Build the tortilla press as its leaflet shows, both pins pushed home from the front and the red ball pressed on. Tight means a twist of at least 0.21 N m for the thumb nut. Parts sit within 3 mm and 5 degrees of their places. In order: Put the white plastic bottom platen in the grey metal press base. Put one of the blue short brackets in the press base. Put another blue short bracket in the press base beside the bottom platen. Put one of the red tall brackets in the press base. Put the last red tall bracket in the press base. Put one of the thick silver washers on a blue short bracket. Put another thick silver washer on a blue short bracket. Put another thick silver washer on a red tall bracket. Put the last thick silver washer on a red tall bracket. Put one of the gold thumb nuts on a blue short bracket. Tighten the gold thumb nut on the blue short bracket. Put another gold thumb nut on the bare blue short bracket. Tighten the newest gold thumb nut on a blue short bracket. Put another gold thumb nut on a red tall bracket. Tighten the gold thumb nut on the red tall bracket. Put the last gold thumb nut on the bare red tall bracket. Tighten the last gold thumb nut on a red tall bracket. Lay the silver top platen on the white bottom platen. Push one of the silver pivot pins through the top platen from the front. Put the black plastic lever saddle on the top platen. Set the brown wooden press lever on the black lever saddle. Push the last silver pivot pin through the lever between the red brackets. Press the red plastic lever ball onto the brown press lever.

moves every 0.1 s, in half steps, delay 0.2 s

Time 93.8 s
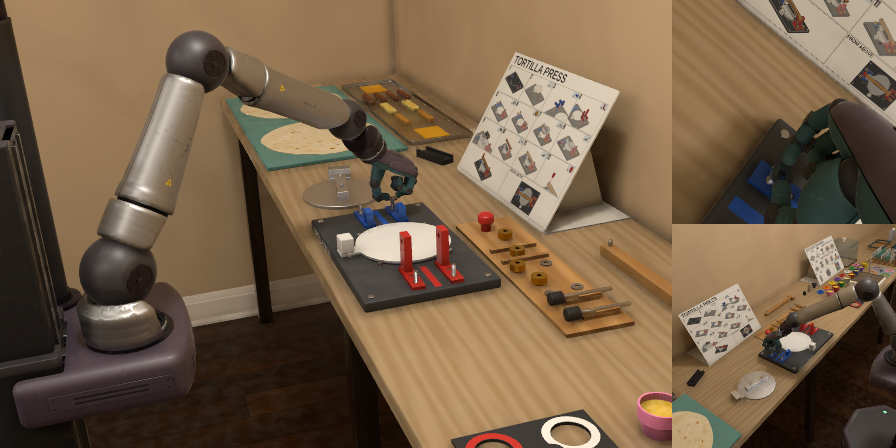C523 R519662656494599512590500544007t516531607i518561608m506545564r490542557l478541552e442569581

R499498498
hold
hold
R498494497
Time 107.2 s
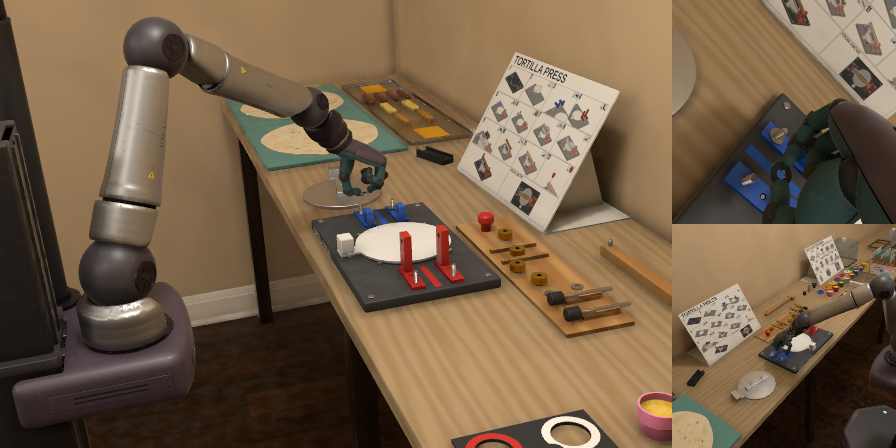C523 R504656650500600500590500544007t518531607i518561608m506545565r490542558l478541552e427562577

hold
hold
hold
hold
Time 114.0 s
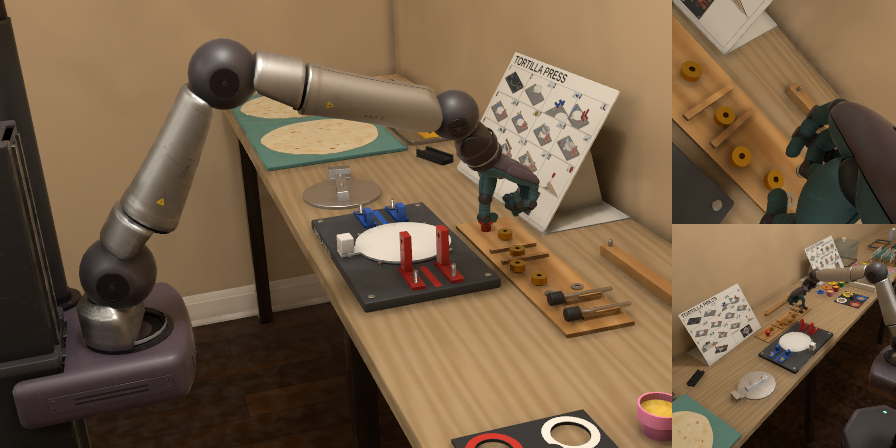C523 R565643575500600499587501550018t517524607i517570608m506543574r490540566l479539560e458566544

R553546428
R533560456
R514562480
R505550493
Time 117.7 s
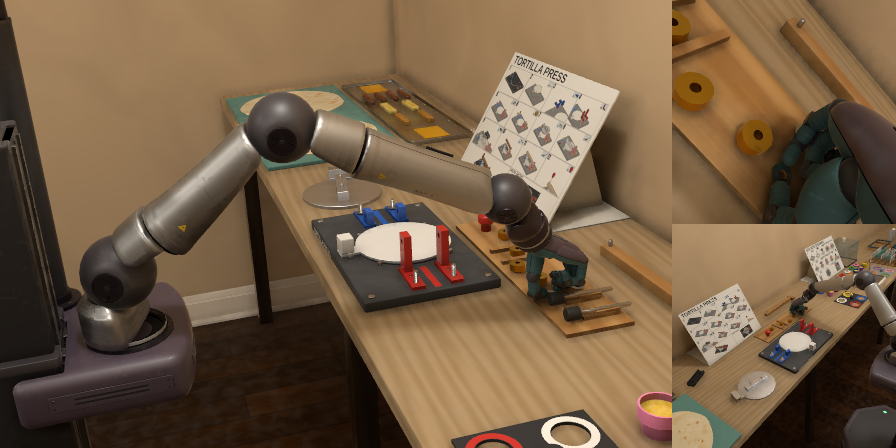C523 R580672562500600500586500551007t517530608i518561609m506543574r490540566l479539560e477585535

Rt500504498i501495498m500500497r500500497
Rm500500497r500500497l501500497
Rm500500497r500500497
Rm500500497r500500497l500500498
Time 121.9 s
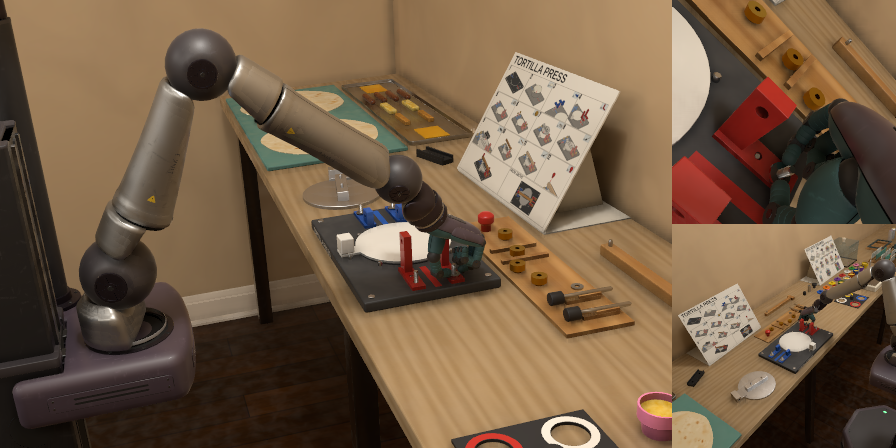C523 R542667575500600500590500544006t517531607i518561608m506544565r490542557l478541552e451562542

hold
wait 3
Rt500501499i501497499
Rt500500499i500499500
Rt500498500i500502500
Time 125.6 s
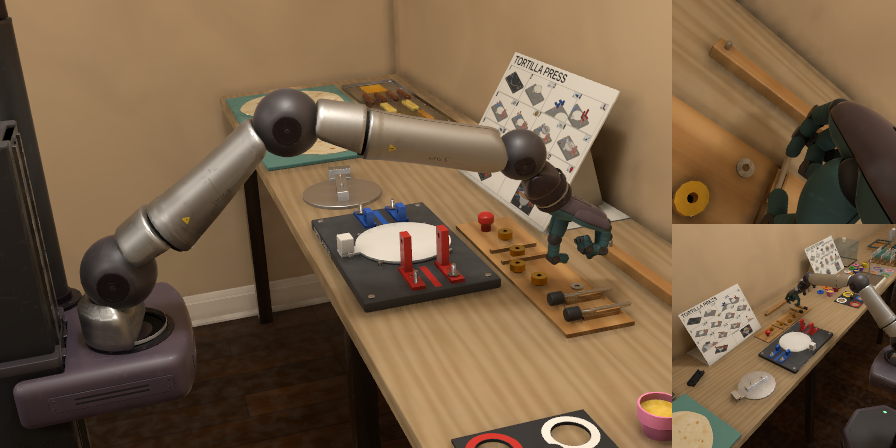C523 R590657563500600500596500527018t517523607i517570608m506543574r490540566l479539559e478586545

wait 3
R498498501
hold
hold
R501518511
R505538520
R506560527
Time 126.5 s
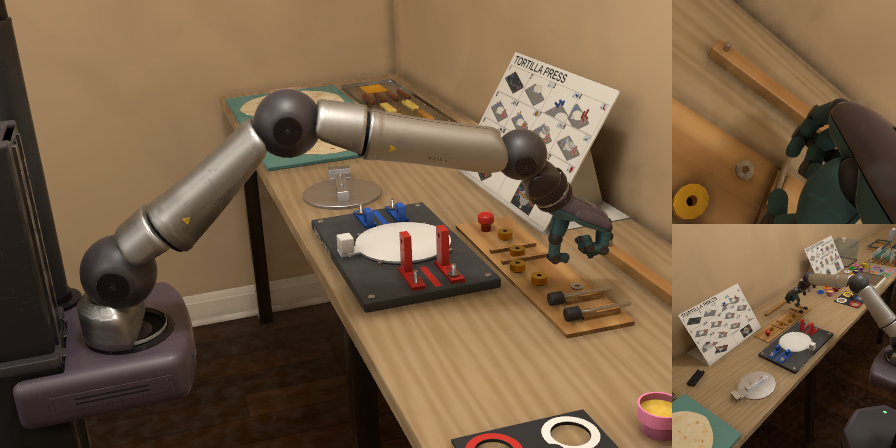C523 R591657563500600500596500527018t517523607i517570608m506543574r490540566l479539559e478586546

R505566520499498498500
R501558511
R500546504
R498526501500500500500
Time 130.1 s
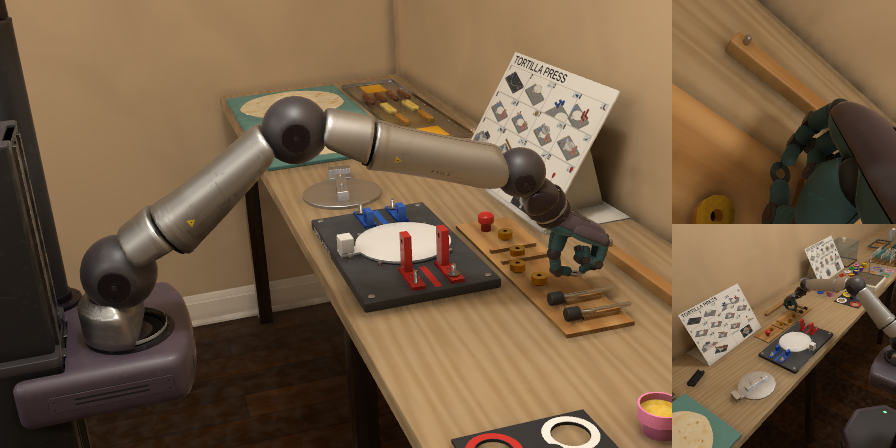C523 R591664567500600500596500528007t518531607i518560609m506544564r490541558l478541553e480588548

R359478507500490500500
R354492507500488500500
R354496507500488500500
R353498508499488503500
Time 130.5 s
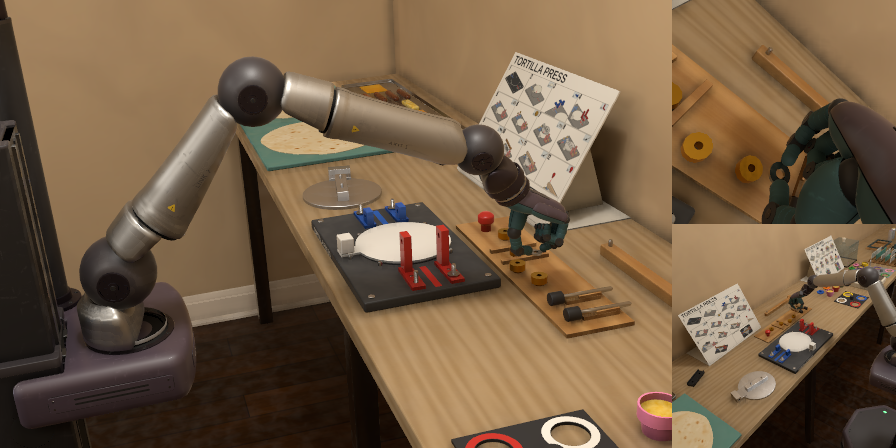C523 R572655569501600500594499533007t518531607i518560609m506545564r490541558l478541552e465572545

R354498507499490503500
R363498507499490503500
R375498507501492502500
R396506504501494502500
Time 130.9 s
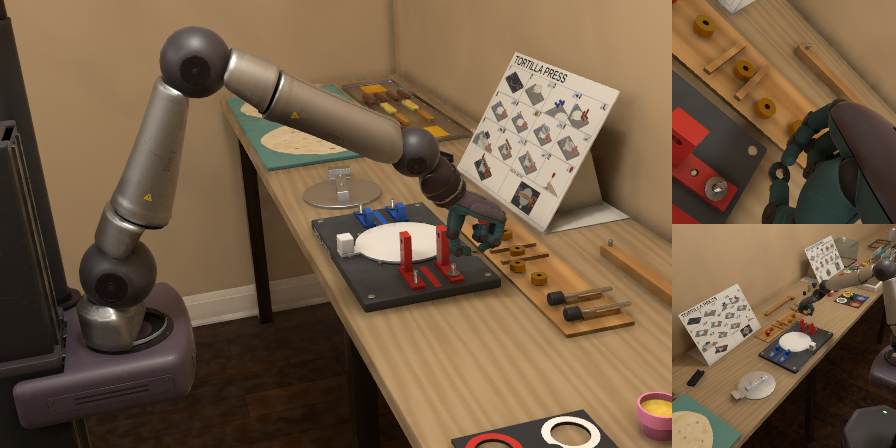C523 R547655570501600500592499539007t518531607i518560609m506545564r490541558l478541552e447560542

R421516503501496502500
R453526502
R477530499
R493524500
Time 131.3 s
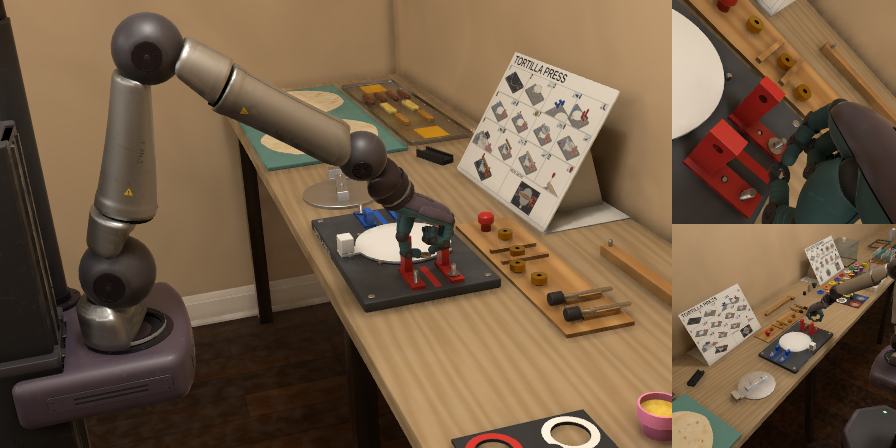C523 R528656571501600500590499543007t518531607i518560609m506545564r490541558l478541552e433555540

hold
R499502498
hold
hold
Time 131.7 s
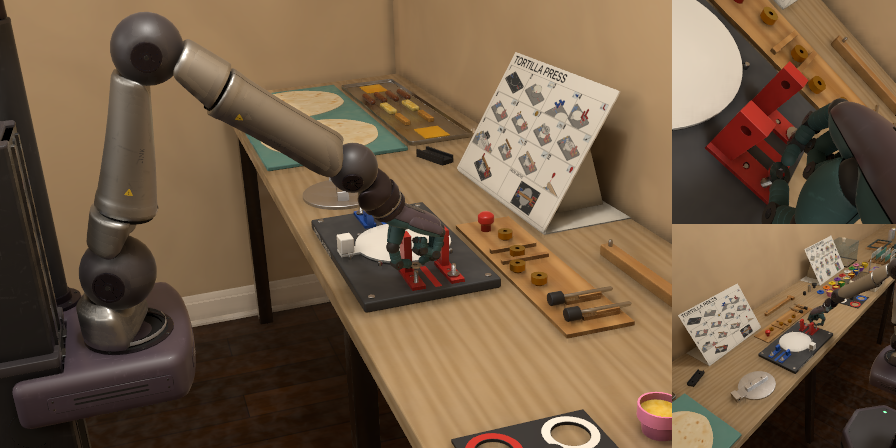C523 R525660571500600500590500543007t518531607i518560609m506545564r490541558l478541552e434555539

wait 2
R500502496
R500504493
R500508493
R500510496
R497512499500498500500
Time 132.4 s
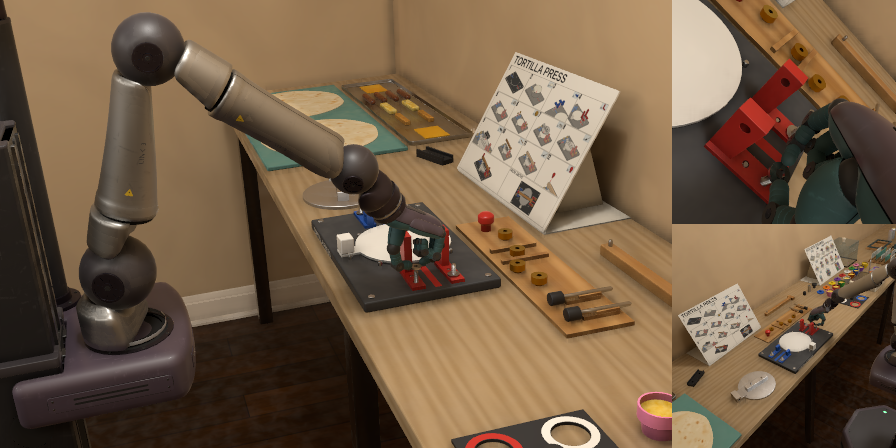C523 R526660571500600500590500543007t518531607i518560609m506545564r490541558l478541552e434555539

R497514499
R497514499t499504498r500501499
R499514498
R499512498
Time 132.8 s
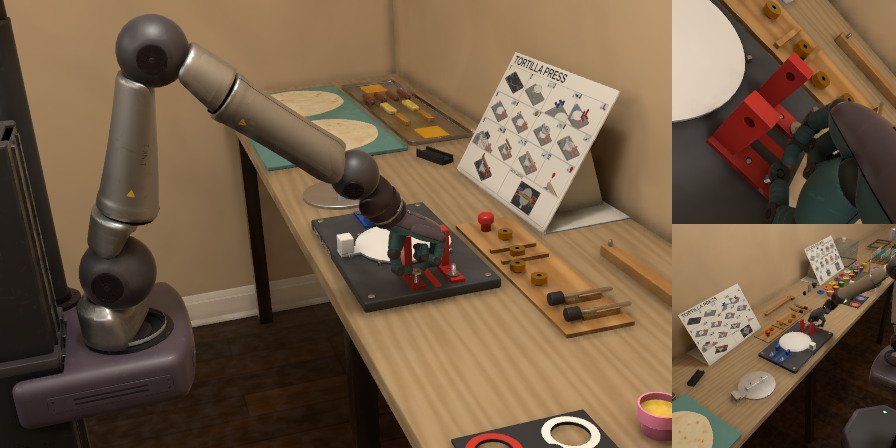C523 R526663571500600500590500544007t518531607i518560609m506545564r490542558l478541552e435556538

R499512498
R497512499
R497512499
R497512499
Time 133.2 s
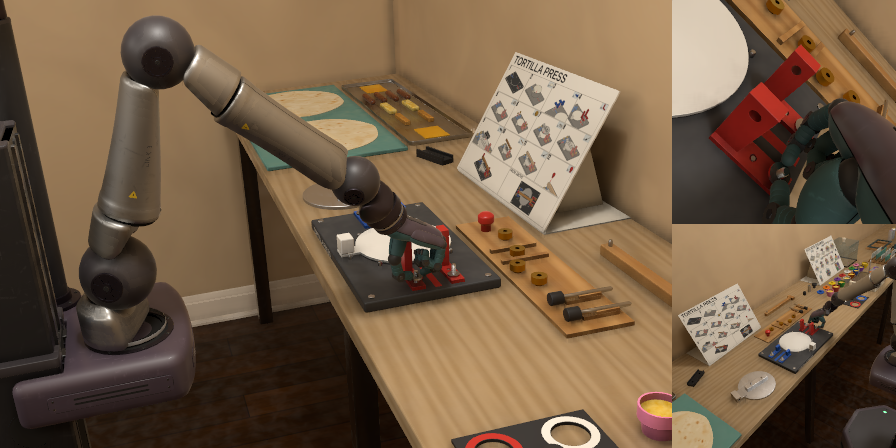C523 R526665571500600500590500544007t518531607i518560609m506545564r490542557l478541552e437556538

R499510498
R499506498
R499498498
hold
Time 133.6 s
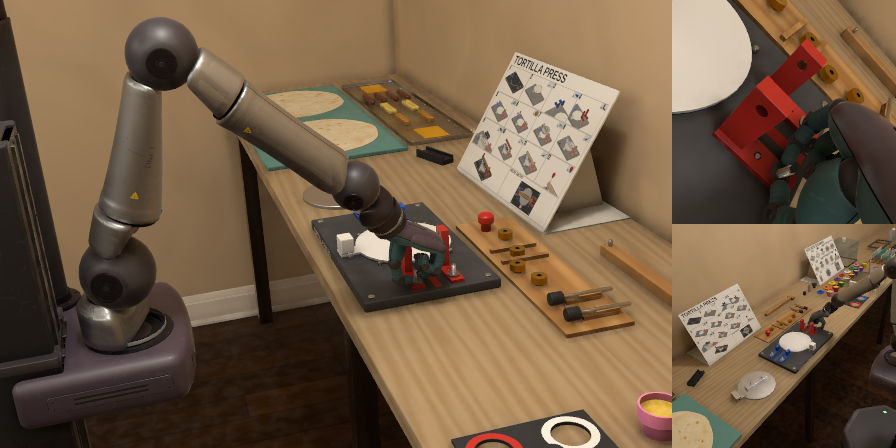C523 R526667571500600500590500544007t518531607i519560608m506545564r490542557l478541552e439557537

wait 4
Rt500503498i501496498
Rt500501500i500499500
Rt500498500i500502500
Rt500496500i499504500
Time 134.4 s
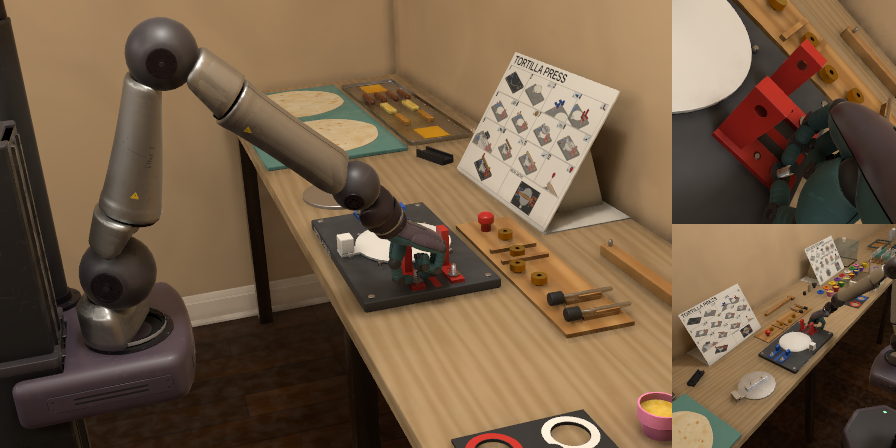C523 R526667571500600500590500544007t518531607i519560608m506545564r490542557l478541552e439557537

Rt500493500i499508500m500500501r500500501l500500501
Ri499508499m500499505r500499504l501498503
Rt499497499m500500506
Rm500500506l501498503
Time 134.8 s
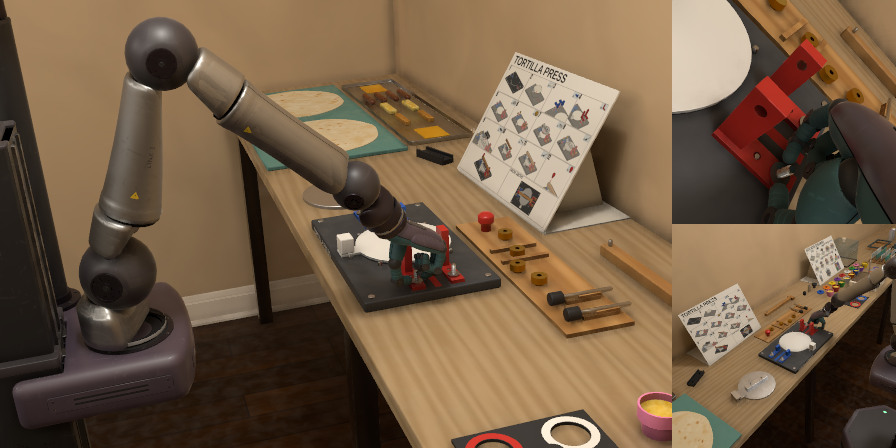C523 R526667571500600500590500544013t518527607i518564608m506545564r490542557l478541552e439557537

Rm500500505r500498504l501499503
Rm500499504l500500502
Rr500499503l500500502
Rr500500502
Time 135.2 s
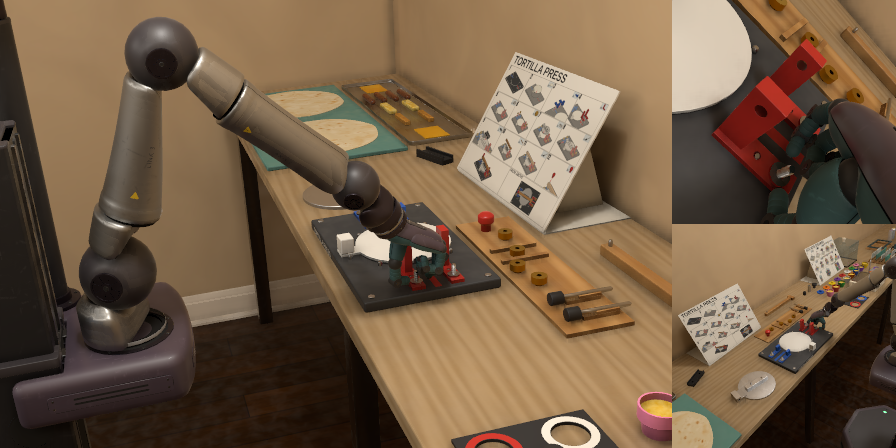C523 R526667571500600500590500544018t517524607i517570607m506544572r490541562l479538556e439557537

Ri499500500l500500502
Rr500501501
R497494499
R497478499
R502458499
R511436503
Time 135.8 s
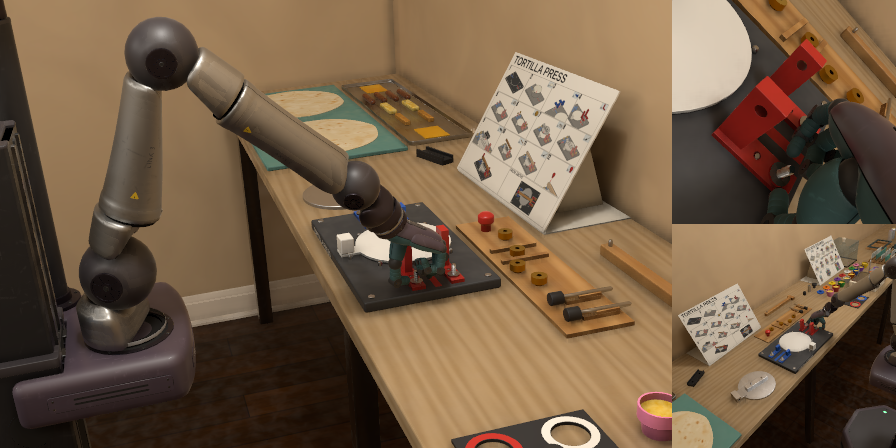C523 R526667571500600500590500544018t517524606i517570607m506543574r490540566l479539560e439557537

R526430506
R548440512
R563462517
R565482518
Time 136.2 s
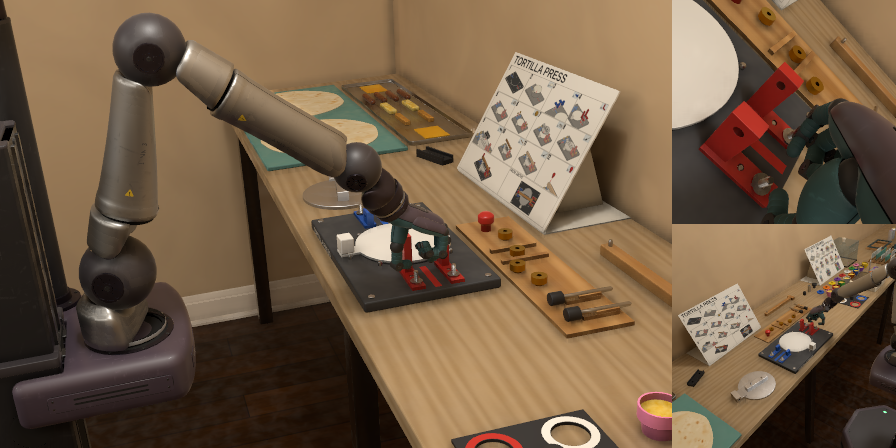C523 R527658571500600500590500544018t517524606i517570607m506543574r490540566l479539560e434555539

R555492515
R533496509
hold
hold
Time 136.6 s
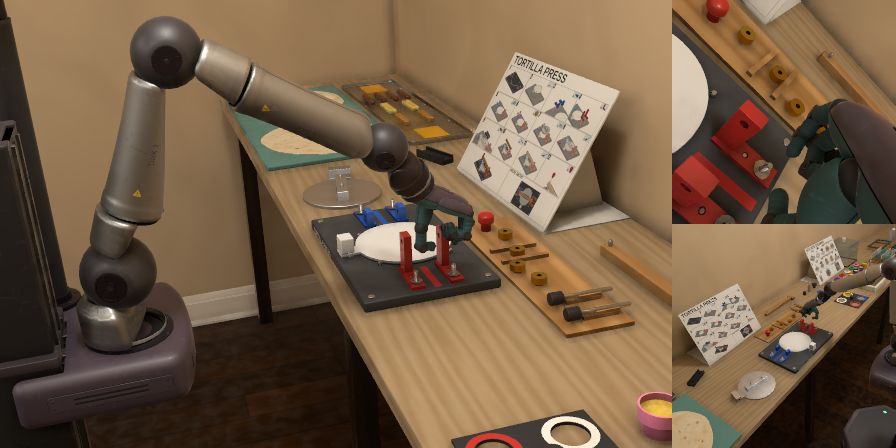C523 R538653574500600500590500544018t517524606i517570607m506543574r490540566l479539560e440557541

hold
hold
Rt501499502i500502504m500500502
Rt501492511i500511513m499502516
Rt501480517i502524517m498518538
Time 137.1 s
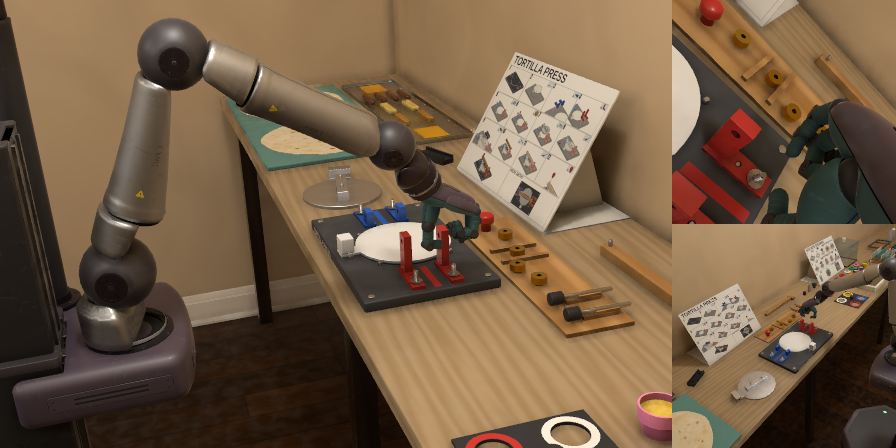C523 R540653575500600500590500544018t517524607i517570608m506543574r490540566l479539560e442558541

Rt501470514i506530511m499549546
Rt500474506i505523503m501558533
Rt498485500i505511500m502541512
Rt497493499m501521501
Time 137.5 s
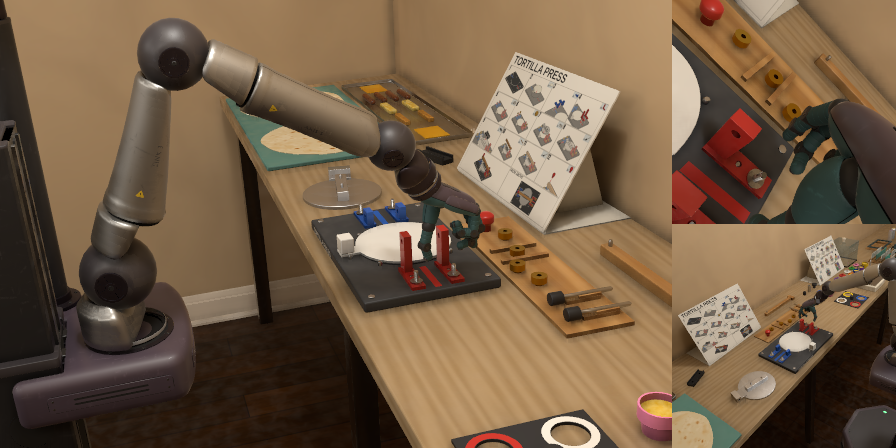C523 R540653575500600500590500544072t518499625i520599625m505573621r490540566l479539560e442558541

hold
hold
Ri500502499
hold
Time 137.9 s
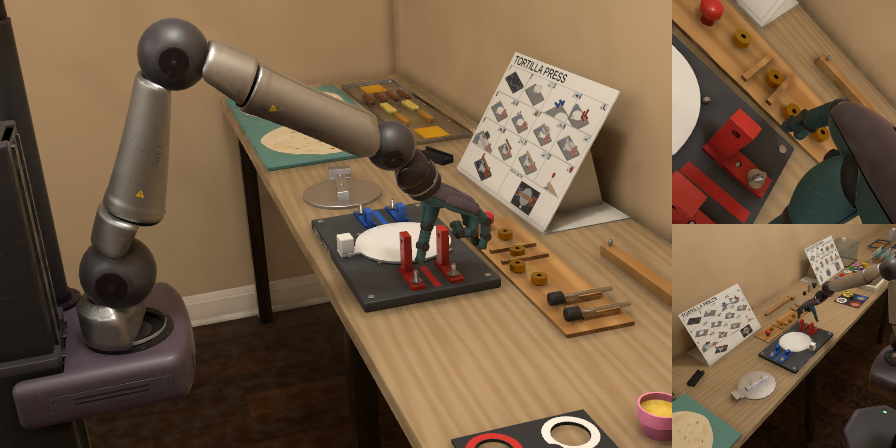C523 R540653575500600500590500544096t515488623i523603625m506606625r490540566l479539560e442558541

B503496500
B510488500
B520477500
B530466500
B537458500
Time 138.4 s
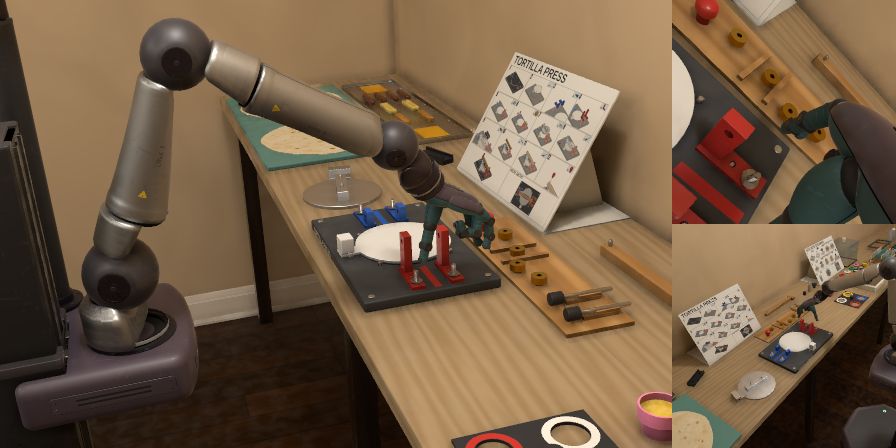C523 R542653573500600500590500544096t515488623i523602626m506606625r490540566l479539560e444558540

B540453500
B541451499
B540453499
B536458500
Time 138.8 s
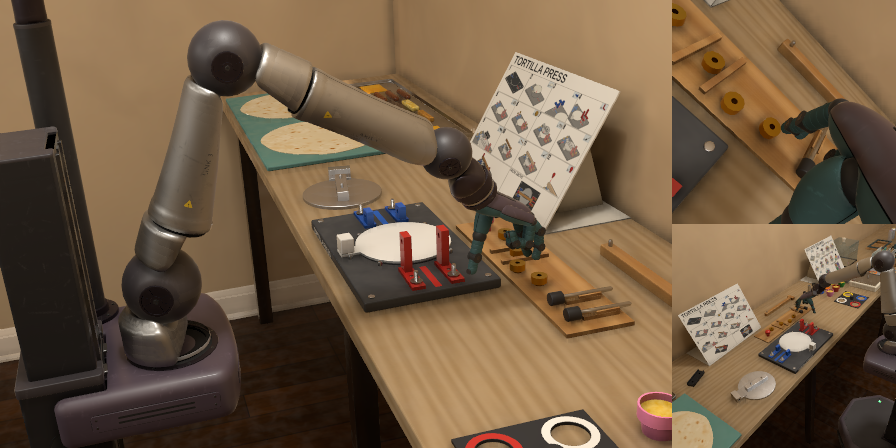C523 R565653558500600500590500544096t515488623i523602626m506606625r490540566l479539560e467558525

B530465500
B522474500
B513485500
hold
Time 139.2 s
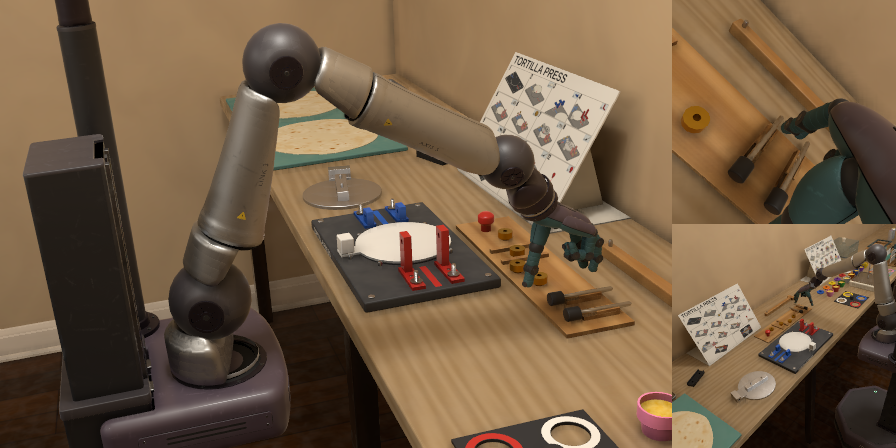C523 R581653547500600500590500544096t515488623i523602626m506606625r490540566l479539560e481558516

hold
hold
hold
hold
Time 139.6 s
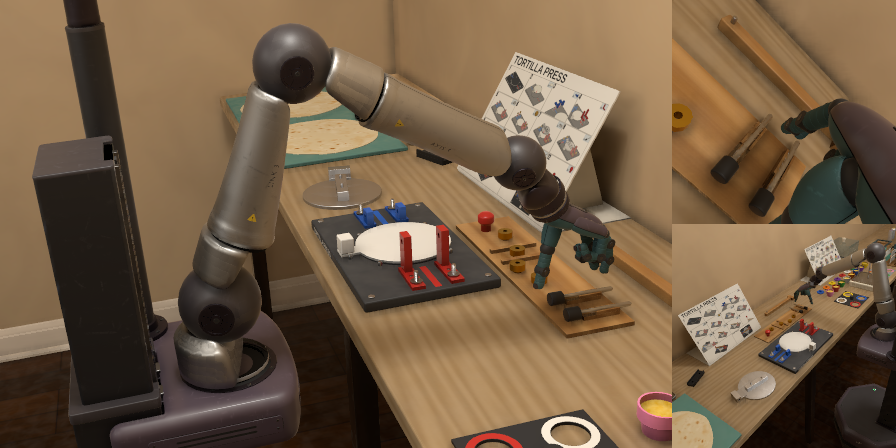C523 R583653546500600500590500544096t515488623i523602626m506606625r490540566l479539560e485558513

hold
hold
hold
hold
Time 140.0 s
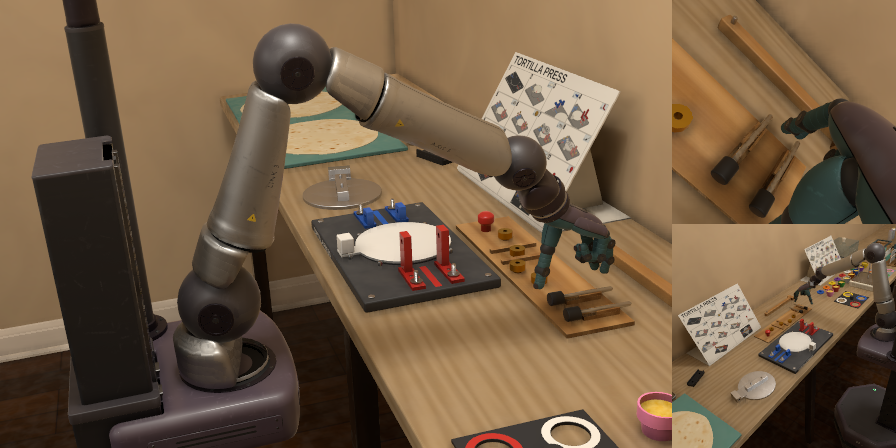C523 R583653546500600500590500544096t515488623i523602626m506606625r490540566l479539560e485558513

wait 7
R490490515500506500500t500511501i501495500m500493500
R483482535500514500500t500516501i501491500m500488500
R468482569500524500500t500515501m500488500
R455492595500534500500t500512500i500496498m500488500e463492560
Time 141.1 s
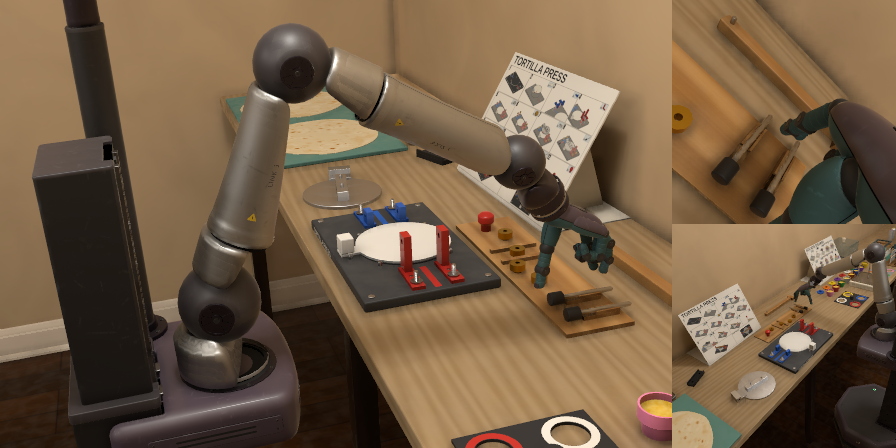C523 R582652548500600500591500541085t515497624i524596627m506599625r490540566l479539560e484557515

R447500613500540500500t500514500i500493499m500488500e466496565
R446502616499544498500t500514500i500490500m500488500e467502572
R452500606499540498500t500511500i500489500m500488500
R457500594499534498500t500503500i500489500m500489500
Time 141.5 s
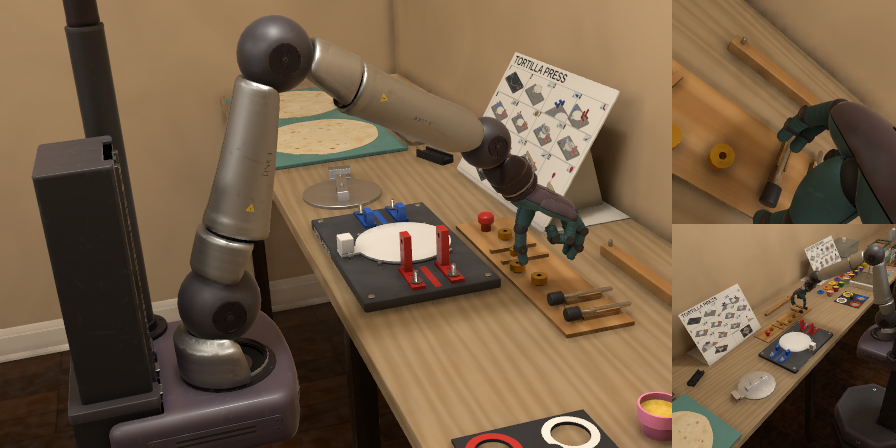C523 R575651563499600500597501524060t515512624i524588626m506586625r490540566l479539560e479556523

R465500573502526499500t500502500i500494500m500495500
R473502554502518499500t500502500i500495500m500497500
R484500532t500501500i500498500m500498500
R492498514500504500500t500506499i500496499m500495499r500500498l501501498
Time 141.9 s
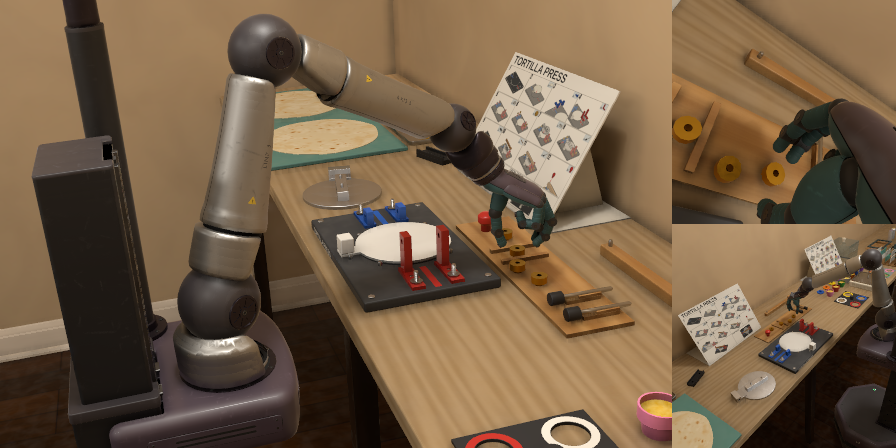C523 R569652579500600500600500505042t515519624i524577626m506575625r490540566l479539560e474558534

Rt500501500i500498500m500499500r500500501l500501500
Rr500500501
Rl500500501
R499502498
R506518506t500499500
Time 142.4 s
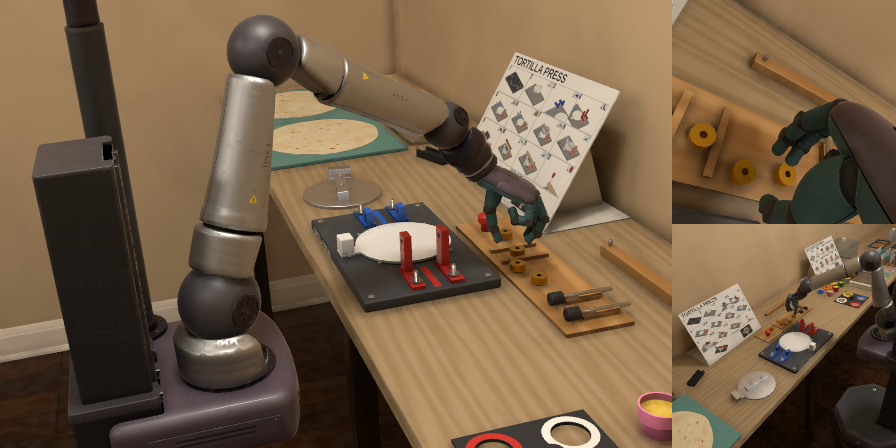C523 R567652582500600500600500502036t515521624i524573626m506573625r490540566l478539559e474558537

R511538515501502502500
R514558517
R512566514
R507562508
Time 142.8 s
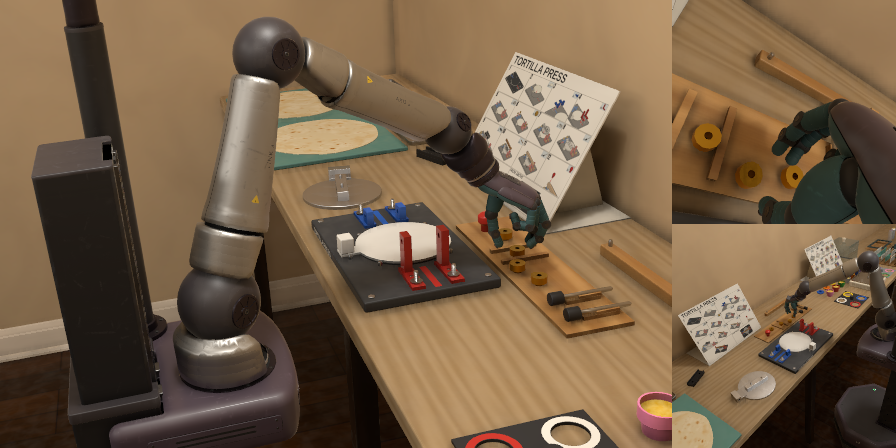C523 R569656584500600500600500502038t515520624i524573626m506573625r490540566l479539560e475559539

R501548502
R499528498
hold
R499502498
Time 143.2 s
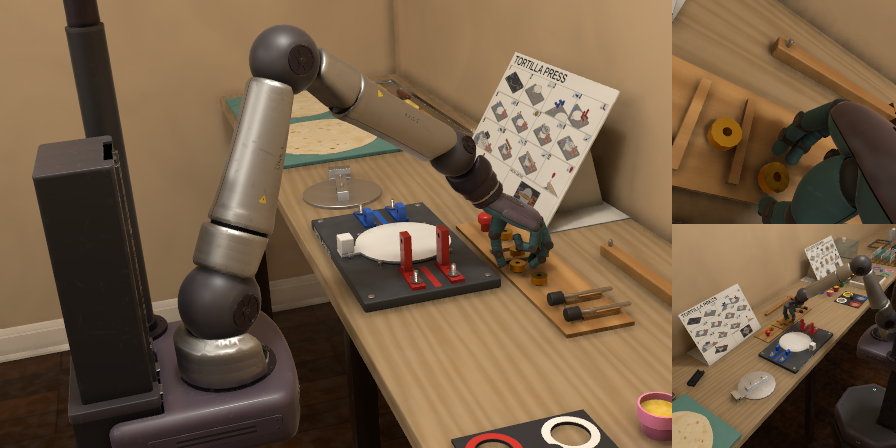C523 R570666586499600500600501501038t515520624i524573626m506573625r490540566l479539560e480563545

Rt500505500i500494500m500495500
hold
Rt500505500i500494500m500495500
Rt500504500i500494500m500495500
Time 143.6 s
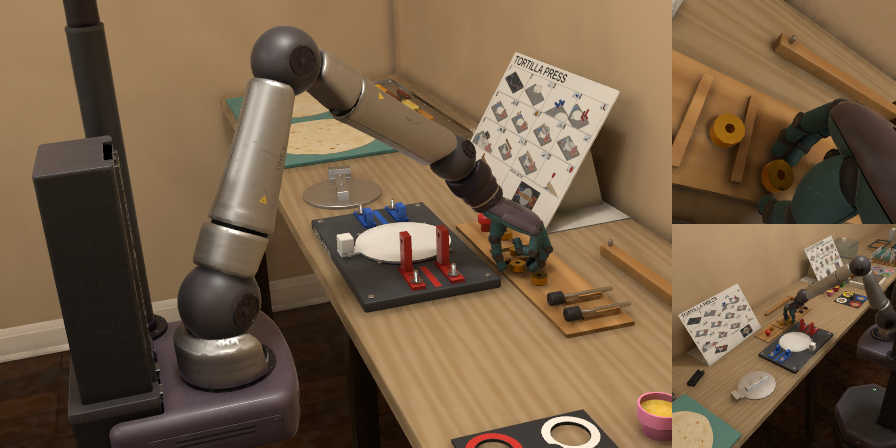C523 R570667586499600500600501501033t515523624i524570626m506570625r490540566l479539560e480564546

Rt500504500i500494500m500495500
Rt500504500i500494500m500495500
Rt499500500i500499500m500495500
Rt500504499i499497499m500499499
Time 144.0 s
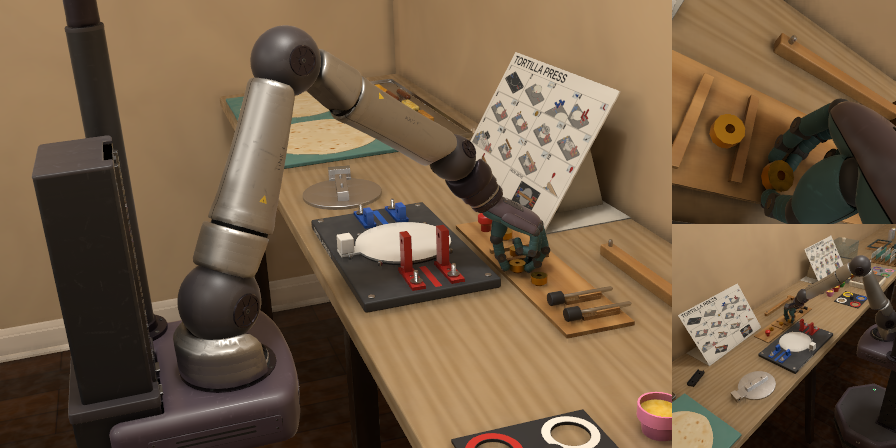C523 R570667586499600500600501501022t515527625i524564626m506564626r490540566l479539560e480564546

Rt501509497i499496498m500498498r500500498l500500498
Rt501511497i499495498m500498498r500500497
Rm500497499l501500497
Rm500496499r500500497
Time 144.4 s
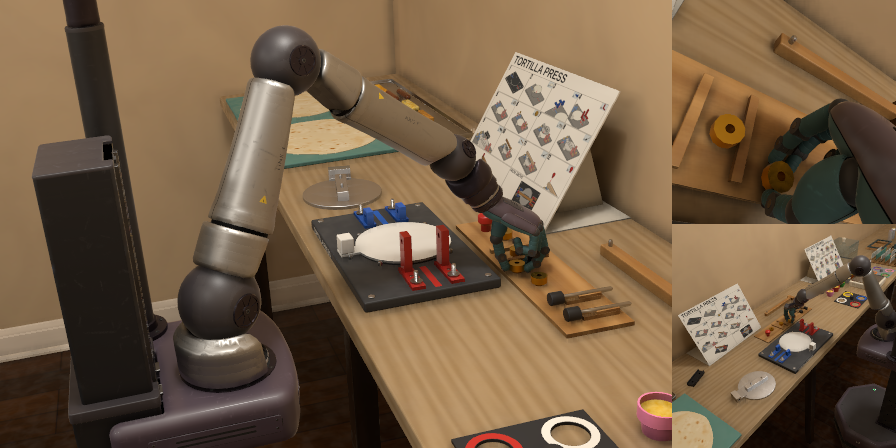C523 R570667586499600500600501501021t515527624i524563626m506564625r490540565l479539559e480564546

Ri499494499r500500497l501501498
Rm500495498l500500498
Rt501509498r500500497l500500498
Rt501510498l500500498
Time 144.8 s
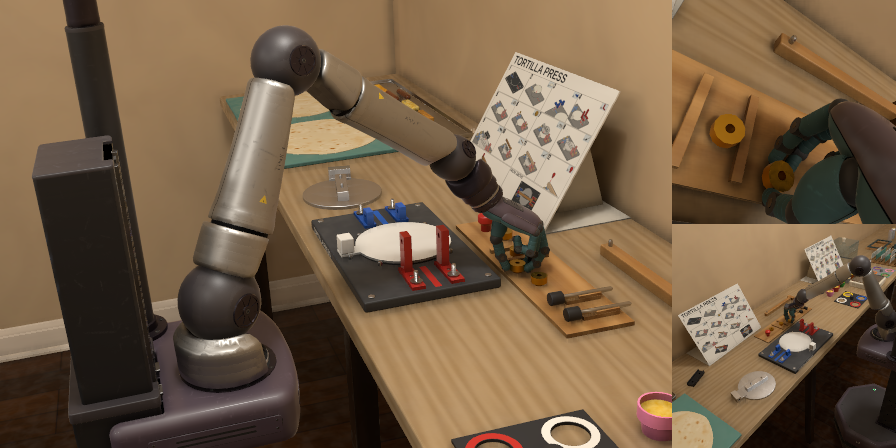C523 R570667586499600500600501501020t515528624i524563626m506564625r490540561l479540556e480564546

R499496498r500500497l500501498
R499480498l500501498
R497460499
R491432508502492499500r499501498l500501498
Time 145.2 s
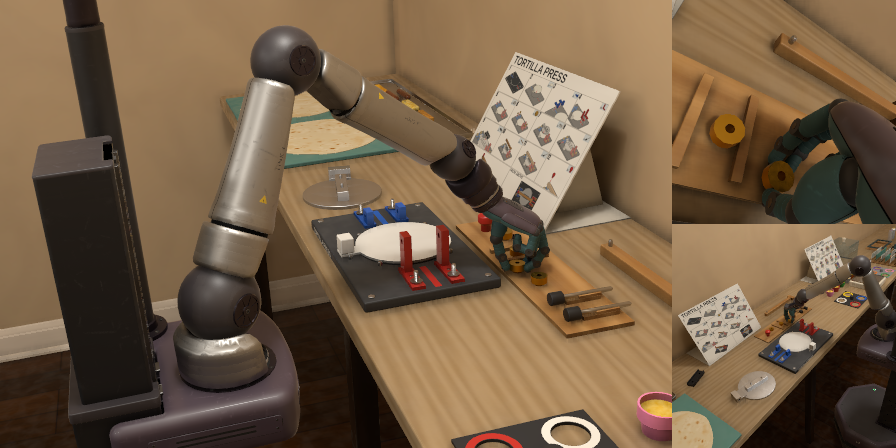C523 R570667586499600500600501501020t515528624i524562626m506563625r491540558l479540553e480564546

R481416523500484500500
R457420554500470500500
R433440584500460500500i499494498r500502499
R416466610500450500500
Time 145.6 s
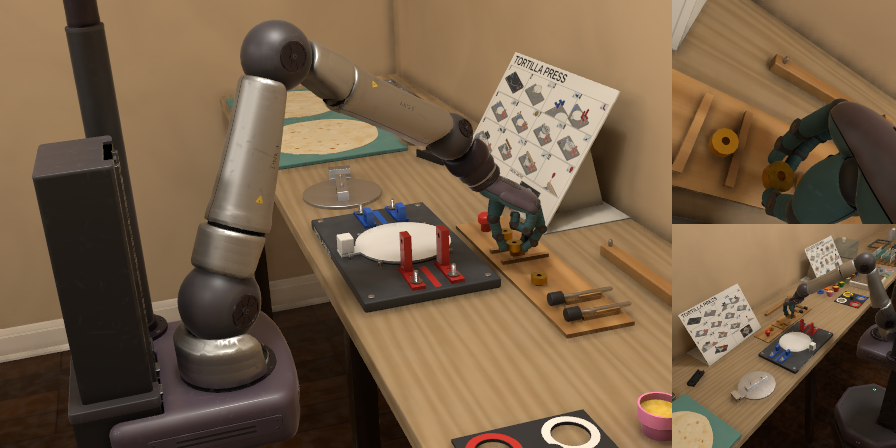C523 R568656588500600500600500507020t515528624i524562626m506563625r490541556l478541551e477561541

R409484619500446500500
R406494622500442500500
R405496623500440500500
R405496623501440502500
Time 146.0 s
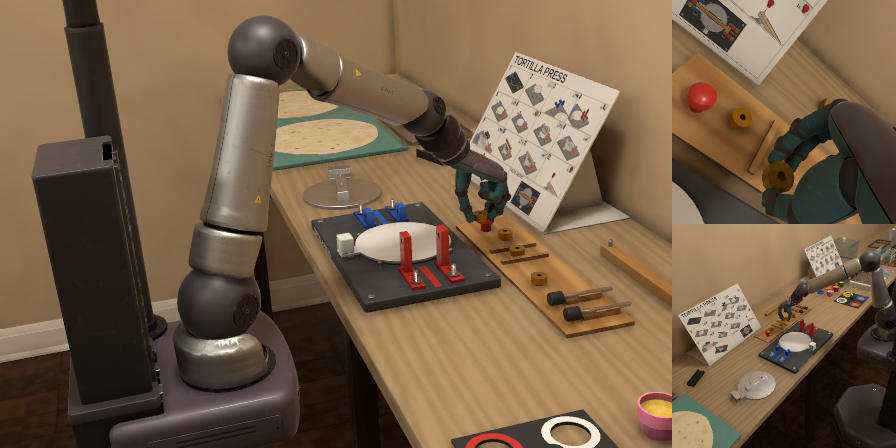C523 R553650609500600499592500539020t515528624i524562626m506563625r490543556l478541551e474559538

R406496622503440501500
R406496622503442501500
R408496622502442499500
R411496618500448500500
